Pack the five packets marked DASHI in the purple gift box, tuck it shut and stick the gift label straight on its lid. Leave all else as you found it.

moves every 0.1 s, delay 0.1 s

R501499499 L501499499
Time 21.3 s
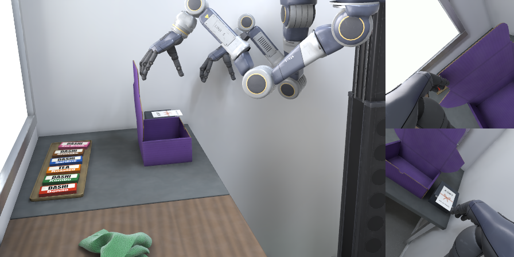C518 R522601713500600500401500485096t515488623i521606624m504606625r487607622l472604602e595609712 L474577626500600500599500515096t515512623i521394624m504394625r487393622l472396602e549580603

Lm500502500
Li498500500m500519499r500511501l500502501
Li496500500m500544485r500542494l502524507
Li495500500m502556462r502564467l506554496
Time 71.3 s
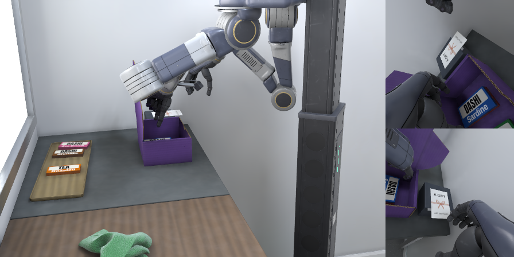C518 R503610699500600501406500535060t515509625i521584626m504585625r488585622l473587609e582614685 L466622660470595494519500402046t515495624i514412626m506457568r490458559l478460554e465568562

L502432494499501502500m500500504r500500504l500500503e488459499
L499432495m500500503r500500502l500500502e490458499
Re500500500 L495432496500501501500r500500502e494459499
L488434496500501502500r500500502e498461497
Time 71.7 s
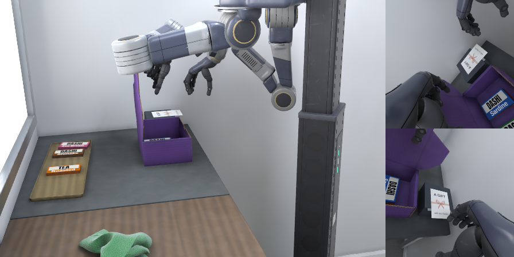C518 R503610698500600501406500535060t515509625i521584626m504585625r488585622l473587609e582614686 L466592657467594494518500402047t515496624i515411626m506457574r490459564l478460558e461550561

L477439495499501502500r500500502l501500501e501467494
L466446494499501502500e503476492
Re500500504 L452465492500501502500r500501501e505491488
L442488490500501503500l500501501e505504488
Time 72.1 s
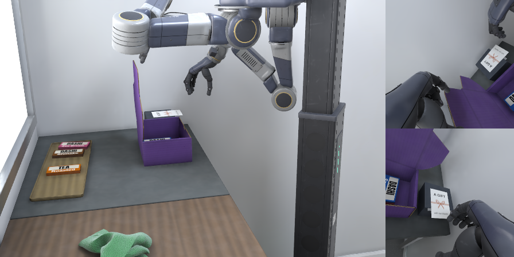C518 R503610699500600501406500535060t515509625i521584626m504585625r488585622l473587609e582614684 L456569655464593494516500401047t515496624i515411626m506457574r490459566l479460559e461536558

L439510489500501503500e504516490
L441527490499502503500e503523494
L445538490499501503500e502527498
L449544491500501503500e502528501
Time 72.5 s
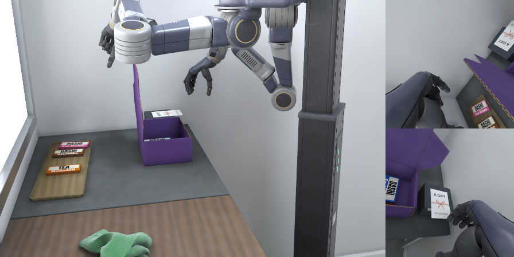C518 R503610698500600501406500535060t515509625i521584626m504585625r488585622l473587609e582614684 L426573651461592494514500401047t515496624i515411626m506457574r490460566l479461560e462541554

L454549493500501503500e502530504
L459553494e502530507
L464556495500501502500e502529510
L467559495500501503500e503529512
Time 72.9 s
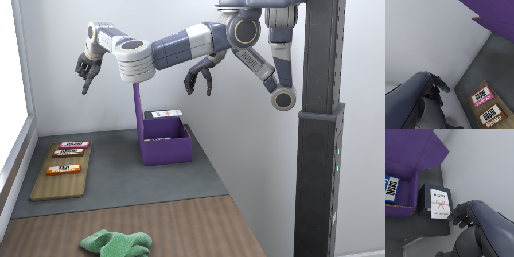C518 R503610698500600501406500535060t515509625i521584626m504585625r488585622l473587609e582614685 L406595647458591495513500401047t515496624i515411626m506457574r490460566l479461560e463554555

Re500500500 L472562496500501503500e504530515
L476563497500501502500e504530519
Re500500503 L481559498499501502500e504528521
L486553499e504524521
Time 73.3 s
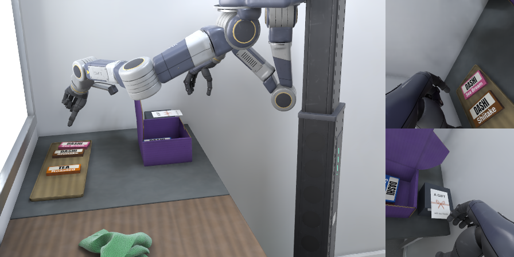C518 R503610698500600501406500535060t515509625i521584626m504585625r488585622l473587609e582614684 L393621645456590495512500401047t515496624i515411626m506457574r490460566l479461560e465566561

L492542500e504519518
L496531500e504514515
Re500500499 L498524500e503511512
L500520500e503509511
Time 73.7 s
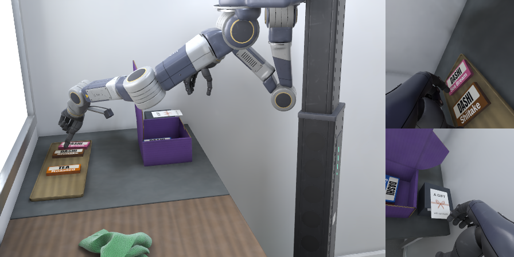C518 R503610699500600501406500535060t515509625i521584626m504585625r488585622l473587609e582614684 L388639645455589494511499401047t515496624i515411626m506457574r490460566l479461560e466574569

Re500500503 L501511500e502506507
L501503501e500502504
Le500500501
hold
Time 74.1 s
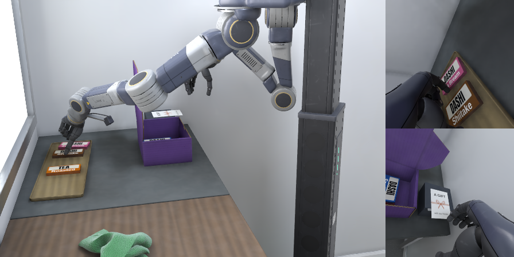C518 R503610698500600501406500535060t515509625i521584626m504585625r488585622l473587609e582614685 L388643645455589495511500401047t515496624i515411626m506457574r490460566l479461560e467577572

hold
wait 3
L502498500
hold
hold
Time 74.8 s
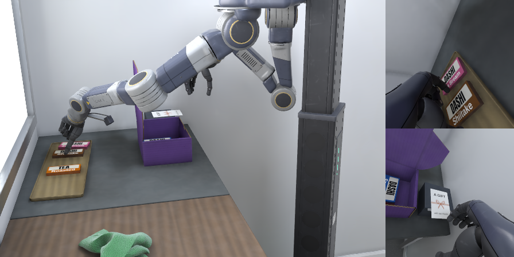C518 R503610698500600501406500535060t515509625i521584626m504585625r488585622l473587609e582614686 L388643645455589495511500401047t515496624i515411626m506457574r490460566l479461560e467577571

hold
L502505500t500492500i500508500
L502510500t500488500i500511500
L502509500t500489500i500511500
L501505500t500501500i500501500
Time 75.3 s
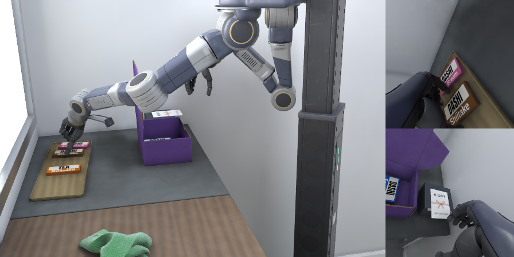C518 R503610698500600501406500535060t515509625i521584626m504585625r488585622l473587609e582614686 L388645645455589495511500401038t515490624i515417626m506457574r490460566l479461560e468578572

L501502501t500497500i500504500m500500499r500500499l500500499
Lt501492499i501509499m500500497r500500497l501500498
L501500500t501488499i501512499l501500497
Lt501489499m500500497r500500497
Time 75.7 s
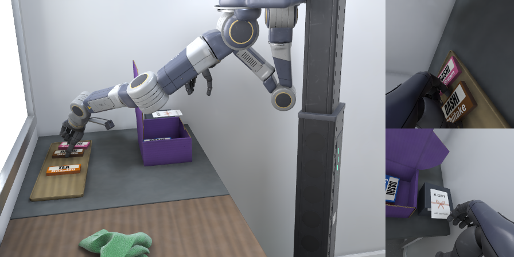C518 R503610698500600501406500535060t515509625i521584626m504585625r488585622l473587609e582614686 L388647645455589495511500401032t515486624i515422626m506457573r490460565l479461559e468579573

Lt501488499i501512498m500500497r500500497l501499497
Li501512498m500500497r500500497
Lm500500497r500500497l500500498
Lt501487498m500500497r500500497l500500498
L502500499
Lm500500497r500499497l500499498
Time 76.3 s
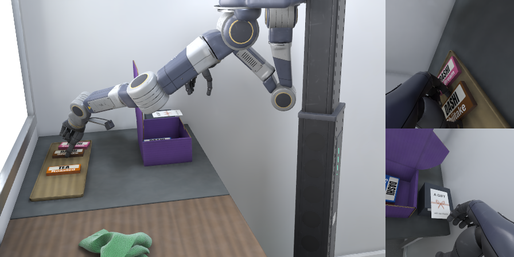C518 R503610699500600501406500535060t515509625i521584626m504585625r488585622l473587609e582614686 L388647645455589495511500401030t515485624i515424625m506457567r490460560l479461554e468579573

hold
hold
L502487500m500499498r499499499l500499499
L504471500
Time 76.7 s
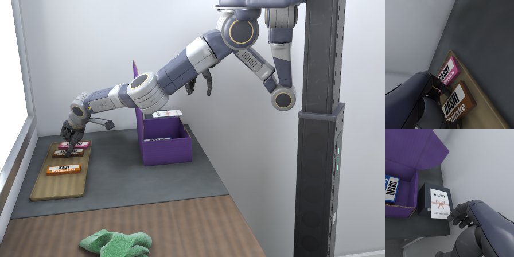C518 R503610699500600501406500535060t515509625i521584626m504585625r488585622l473587609e582614686 L388647645455589495511500401030t515484624i515423625m506457565r491459557l479460552e468579573

L508452499e494479478
L514441499m500499499r500499499l500499499e493473475
L519435499e495471474
L523434499e496471477
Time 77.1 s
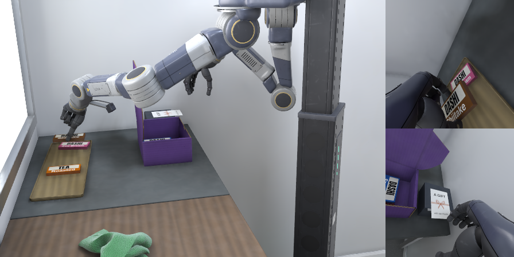C518 R503610698500600501406500535060t515509625i521584626m504585625r488585622l473587609e582614684 L391629645455589495511500401030t515484624i515423625m506455563r490458557l478459551e466571564

L526435500500499500500e497471480
L529437501e498471483
L533439501e498471486
Re500500503 L537440501500499499500e499470488
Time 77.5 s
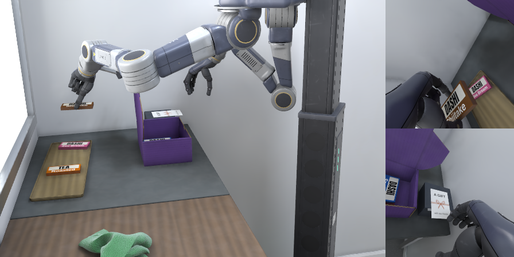C518 R503610698500600501406500535060t515509625i521584626m504585625r488585622l473587609e582614684 L402601644454589494512500401031t515484624i515423625m506455562r490458556l478458551e465558554

L542444503e499471491
L547448504e500471493
Re500500500 L553453504500499500500e500473495
L557459505e499473499
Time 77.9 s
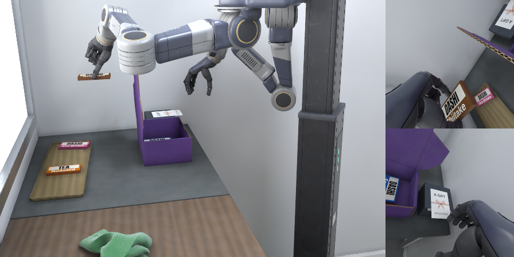C518 R503610698500600501406500535060t515509625i521584626m504585625r488585622l473587609e582614684 L420576645455589494513500401031t515484624i515423625m506455562r490458556l478458551e465545549

L562468506500499499500e498474503
Re500500501 L565476507e497476507
L567490507500499499500e495479512
L567505506e493485517
